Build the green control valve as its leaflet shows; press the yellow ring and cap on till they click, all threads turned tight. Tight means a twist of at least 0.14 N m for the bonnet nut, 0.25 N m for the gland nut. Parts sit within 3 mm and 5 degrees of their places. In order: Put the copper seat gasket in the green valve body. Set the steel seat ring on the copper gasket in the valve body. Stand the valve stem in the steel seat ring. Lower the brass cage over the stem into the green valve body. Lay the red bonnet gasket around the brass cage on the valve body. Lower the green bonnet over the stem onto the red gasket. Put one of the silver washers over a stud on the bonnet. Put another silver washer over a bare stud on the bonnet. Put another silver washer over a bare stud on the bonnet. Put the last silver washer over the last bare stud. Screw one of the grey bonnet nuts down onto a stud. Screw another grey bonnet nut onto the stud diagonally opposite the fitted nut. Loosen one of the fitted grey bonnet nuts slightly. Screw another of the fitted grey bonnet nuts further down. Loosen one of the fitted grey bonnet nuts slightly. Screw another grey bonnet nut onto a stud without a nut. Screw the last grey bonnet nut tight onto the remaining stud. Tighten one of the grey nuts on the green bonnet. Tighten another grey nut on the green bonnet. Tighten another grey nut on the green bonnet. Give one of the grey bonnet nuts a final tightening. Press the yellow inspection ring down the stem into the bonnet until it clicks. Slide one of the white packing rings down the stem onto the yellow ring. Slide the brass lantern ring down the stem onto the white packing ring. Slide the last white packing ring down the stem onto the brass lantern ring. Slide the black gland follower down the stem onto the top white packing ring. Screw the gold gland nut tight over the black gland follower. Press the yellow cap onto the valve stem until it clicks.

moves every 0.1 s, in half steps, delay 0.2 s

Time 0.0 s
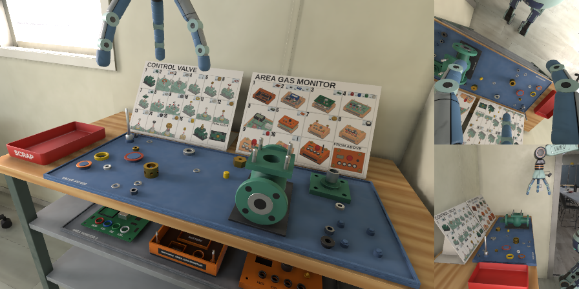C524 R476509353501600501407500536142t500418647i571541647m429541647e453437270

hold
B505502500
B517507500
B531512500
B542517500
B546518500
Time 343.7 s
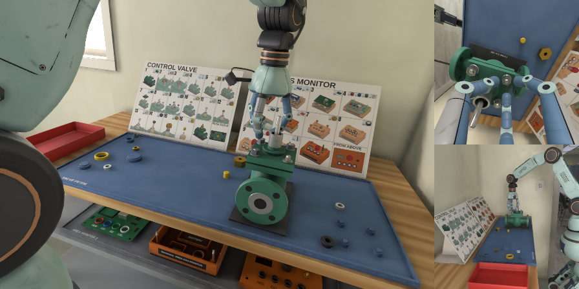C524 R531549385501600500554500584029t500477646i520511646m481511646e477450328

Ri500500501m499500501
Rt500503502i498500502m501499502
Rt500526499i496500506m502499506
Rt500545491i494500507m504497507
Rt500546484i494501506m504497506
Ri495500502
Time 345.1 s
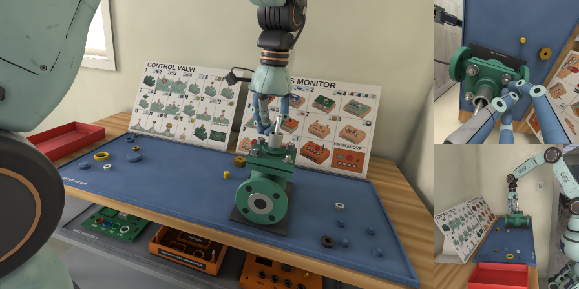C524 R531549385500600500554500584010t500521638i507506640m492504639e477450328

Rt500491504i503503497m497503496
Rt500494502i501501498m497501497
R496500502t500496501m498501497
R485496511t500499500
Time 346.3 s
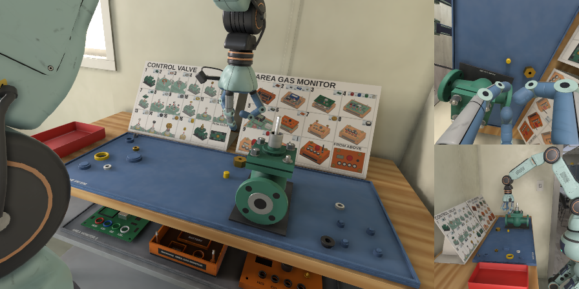C524 R512552400501600500554500584010t500500647i516510608m483510609e472451333

R422526561
R424524560
R423526558
R423526558
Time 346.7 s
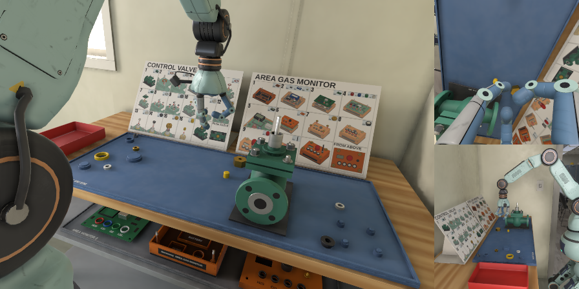C524 R497557411501600499554500584010t500500647i516510608m483510609e468455341

R423524558
R421526559
R421526559
R421526559
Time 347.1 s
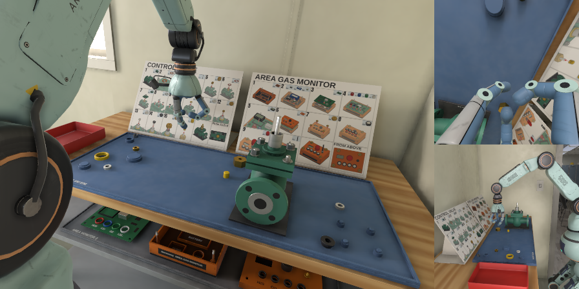C524 R477563426501600499554500584010t500500647i516510608m483510609e463461351

R422526561
R422526561
R421526559
R421526559503502501500
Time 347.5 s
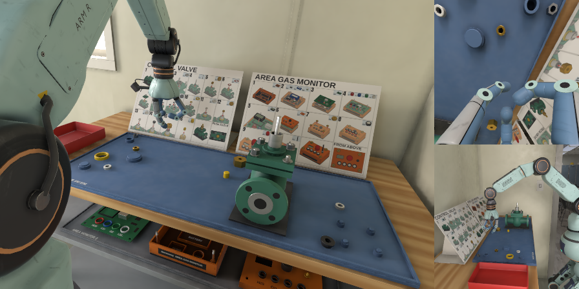C524 R460569440501600499554500584010t500500647i516510608m483510609e456470361

R421526559
R427524557
R431522552
R444520542
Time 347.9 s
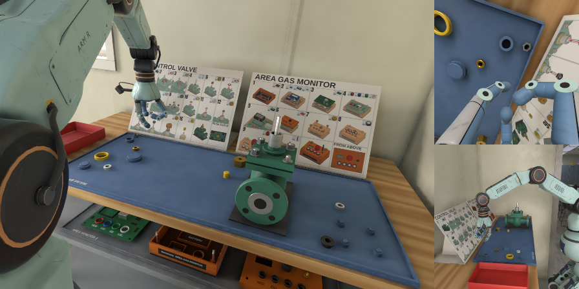C524 R442575453500600500555500584010t500500647i516510608m483510609e448483371

R459514531
R481506515
hold
R500500500500500500500
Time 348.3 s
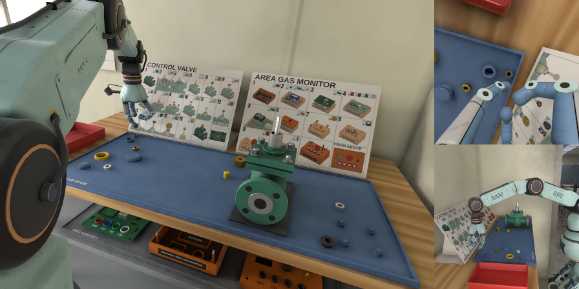C524 R430579462500600500555500584010t500500647i516510608m483510609e441498378

hold
hold
R501516502
R501532502
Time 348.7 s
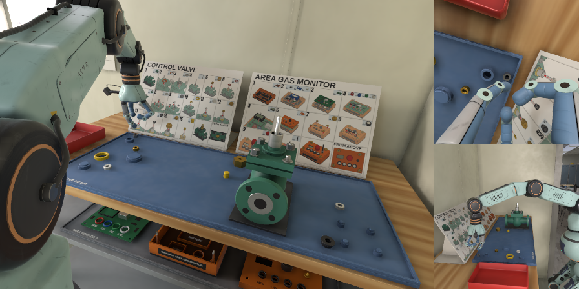C524 R429579463500600500555500584010t500500647i516510608m483510609e440499378

R501532502
R500522500
R500516500
R499514498
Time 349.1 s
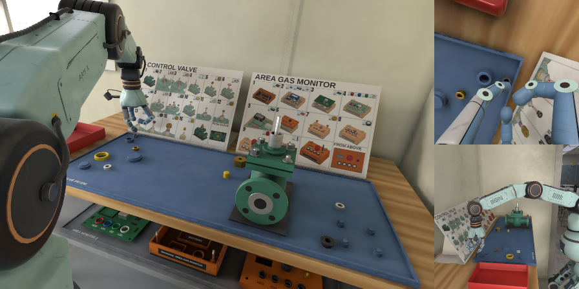C524 R429584463500600500555500584010t500500647i516510608m483510609e440502379

R491508491
R482502484
R479500483
R479500483
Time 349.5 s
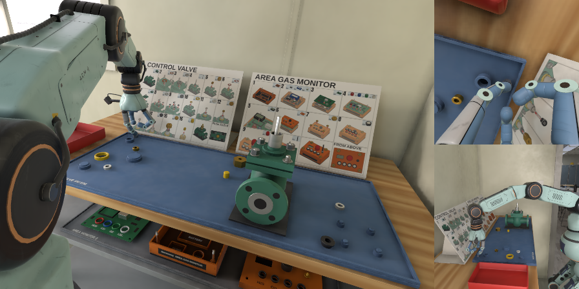C524 R429587462500600500555500584010t500501646i516510608m483510609e440502379

R487498490t500498501
R497494497
R500488500
R500482500
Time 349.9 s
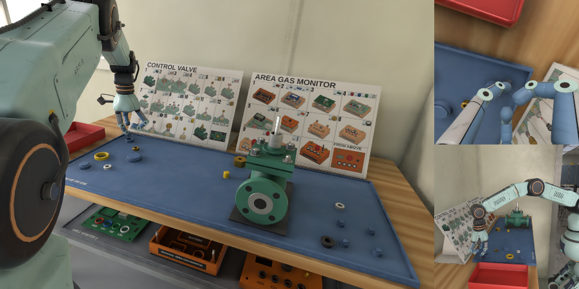C524 R425587459500600500555500584010t500501646i516510608m483510609e438498377

R500486500
hold
hold
hold
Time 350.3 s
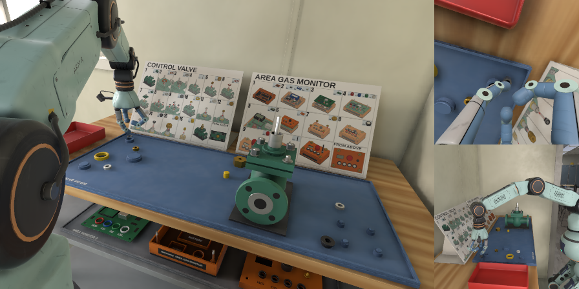C524 R425584459500600500555500584010t500500647i516510608m483510609e438496377

R500490500
R500480500
R500484500
R500494500
hold
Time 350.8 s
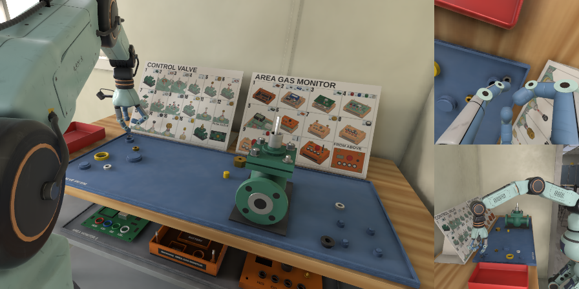C524 R425581459500600500555500584010t500500647i516510608m483510609e438495377

hold
hold
Rt500489504i503501511m497502511
Rt500462509i518510531m483510531
Rt500436504i540523537m460523537
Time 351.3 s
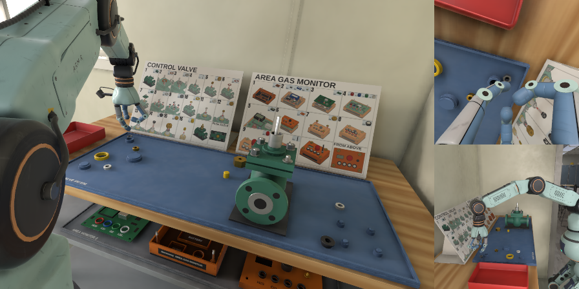C524 R425581459500600500555500584010t500499647i516510609m483510609e438495376

Rt500440497i548528524m453527524
Rt500456491i533519508m467519508
Ri518511499m482510499
hold
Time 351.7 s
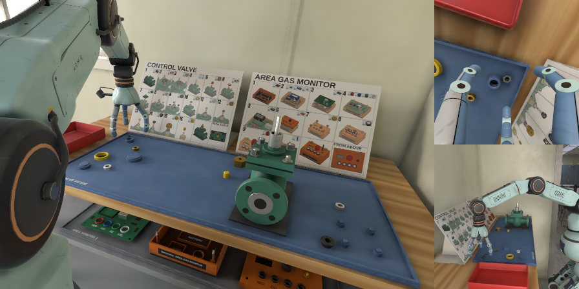C524 R425581459500600500555500584121t500433652i560535648m441534648e438495376

Ri504502499
Rt500505500i495497500m504498500
Rt500513500i490494500m510494500
R500500500500502500500t500512500i490494500
Rt500509499i491494499m508495499
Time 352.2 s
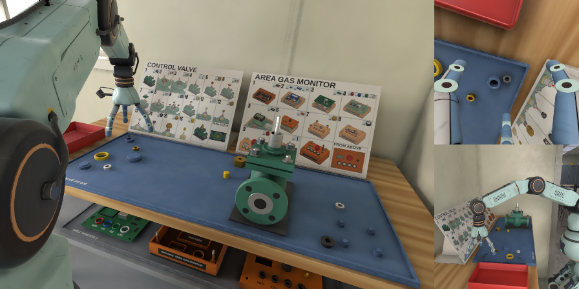C524 R425581459500600500555500584142t500419647i569540647m431540647e438495376

R500500500500502500500t500506499i491494499m509495499
Rt500505500i490494500m509495500
R500500500500502500500t500506500i489494500m510494500
Rt500507500i489494500m510494500
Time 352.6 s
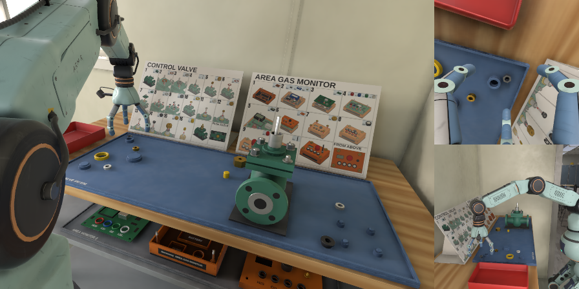C524 R425581459500600500556500583114t500434646i556532646m443532647e438495376

R500498500500502500500t500508500i489494500m510494500
R500498500500502500500t500508500i489494500m510494500
R500500500500502500500t500508500i490494500m510494500
R500500500500502500500t500508500i490494500m510494500
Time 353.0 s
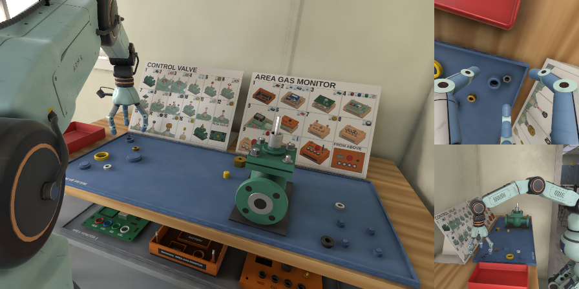C524 R425581459500600500557500582090t500442646i543525646m455526647e438495376

R500500500500502500500t500508500i490494500m511494500
R500500500500502500500t500512500i490494500m511494500
R500500500500502500500t500512500i490494500m511494500
R500500500500502500500t500512500i496498500m510495500
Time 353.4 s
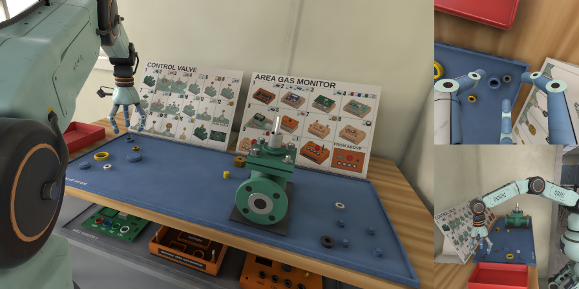C524 R425580459500600500558500581067t500451647i532518646m466519647e438495376

R500500500500502500500t500512500i496498500m505497500
R500500500500502500500t500512500i497498500m503498500
R500500500500502500500t500501500m503498499
R500498500500502500500t500503498i491495497m508495497
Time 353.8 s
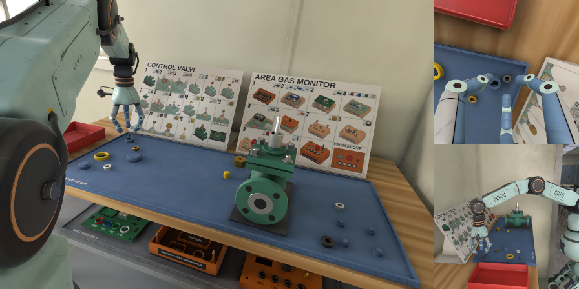C524 R425580459500600500559500580039t500468647i523513647m479512647e438495376

R500498500500502500500t500502499i498499499m502499499
R500500500500502500500t500508499i495497498m505497498
R500500500500502500500t500510498i492496496m508495496
R500500500500502500500t500501501i503502501m496502501
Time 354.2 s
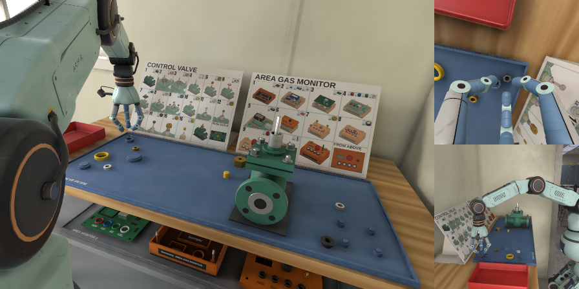C524 R425580459500600500561500580026t500474645i516509645m484509645e438495376

R500500500500502500500t500498502m494504503
R500500500500502500500i507504503
R500500500500502500500
R500500500500502500500
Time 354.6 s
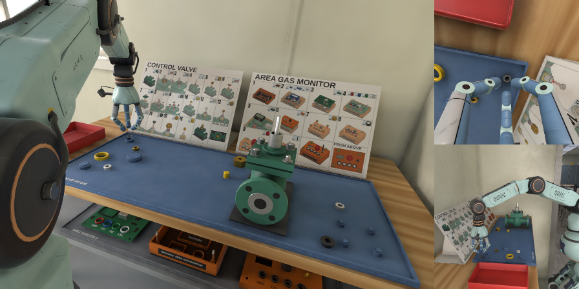C524 R425580459500600500562500579020t500479645i515509644m485508644e438495376

hold
R500498500500502500500
hold
R500500500500502500500
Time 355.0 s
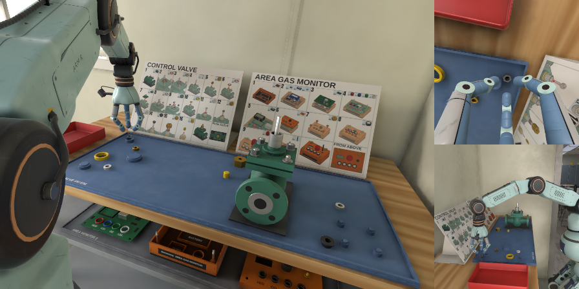C524 R425580459500600500563500578028t500477647i519511646m481511647e438495376

R500500500500502500500
R500500500500502500500
R500500500500502500500
hold
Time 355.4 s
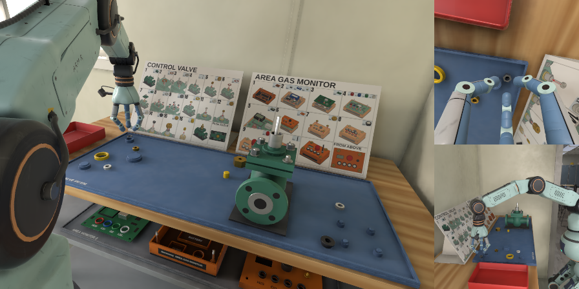C524 R425580459500600500564500577028t500477647i519511646m481511647e438495376

hold
R501514502500508500500
R502528504500514500500
R501530502500512500500
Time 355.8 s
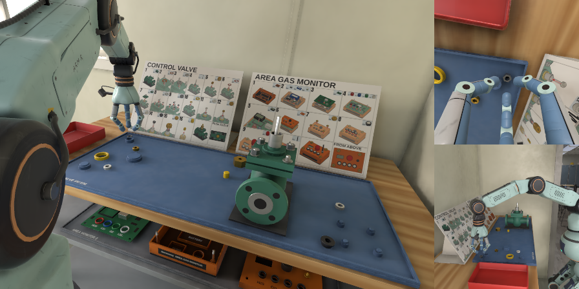C524 R425580459500600500565500576028t500477647i519511646m481511647e438495376

R500526500500508500500
R500522500
R501518502
R500510500
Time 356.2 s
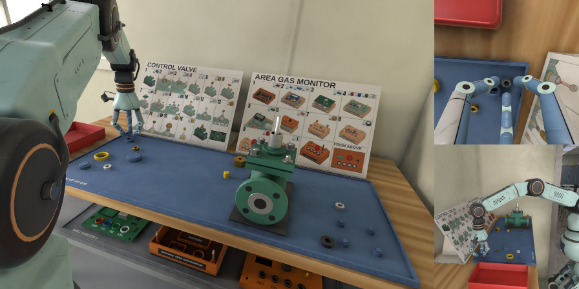C524 R425586459500600500571500570028t500477647i519511646m481511647e438498378

hold
R500500500
Rt500506500i497498501m504497500
hold
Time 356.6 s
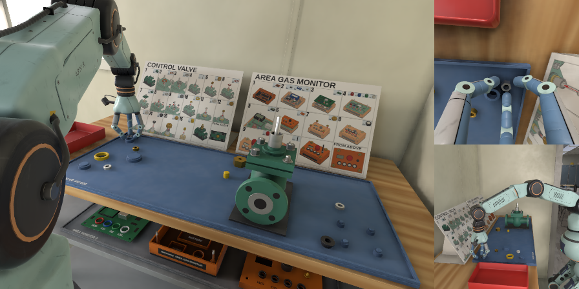C524 R425588459500600500571500570028t500477647i519511646m481511647e438499378

Rt500506500i496497500m505497500
Rt500506500i495497500m505497500
Rt500506500i494497500m505497500
Rt500506500i495497500m505497500
